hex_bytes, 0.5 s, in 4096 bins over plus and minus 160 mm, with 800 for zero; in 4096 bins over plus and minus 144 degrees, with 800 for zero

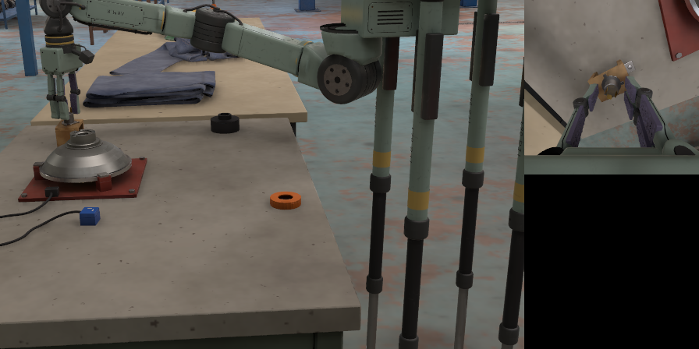R -464 392 1589, 0 100 0, -40 0 -91, 43. Base. Camera 484, -1 33 94, 100 2 0

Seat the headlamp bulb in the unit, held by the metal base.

7FC8018738007FD800FFD800800800
